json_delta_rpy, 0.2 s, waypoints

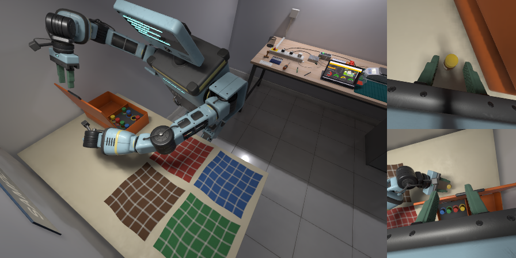R 564 -210 389, 36 8 -93, 23 -97 1, 50. L 558 -157 64, -19 -65 -74, -96 27 1, 47. Base. Camera 638 592 831, -49 -45 -74, -72 69 6

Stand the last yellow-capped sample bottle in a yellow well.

{"right": {"position": {"x": 0.0, "y": 0.0, "z": 0.1}}, "left": {"position": {"x": -2.6, "y": -7.6, "z": -12.6}, "rotation": {"roll": 0.0, "pitch": -0.1, "yaw": 0.1}}, "base": {"forward": 0.0, "left": 0.1, "turn_left": 0.0}}
